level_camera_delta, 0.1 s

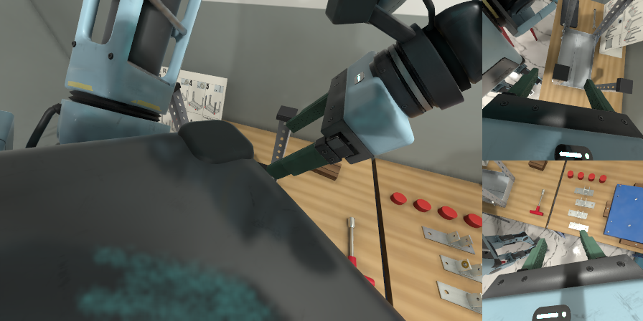R 508 192 -172, -5 81 59, 100 0 8, 64. L 66 172 181, -56 79 24, 40 1 92, 90. Base. Head 57 49. Camera 576, 0 75 66, 100 0 0

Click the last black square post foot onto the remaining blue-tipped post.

R500500500 L495464503500500500504 B500500500
